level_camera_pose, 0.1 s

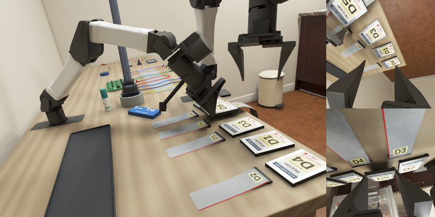R 97 291 631, 60 78 18, -25 -3 97, 69. L 215 169 514, -13 96 -26, 90 1 -43, 75. Camera 1104, -6 39 92, 99 15 0
R524573408560578518475497597069 L554542378487596474590501457075

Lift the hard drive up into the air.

R519562405561577518473499596059
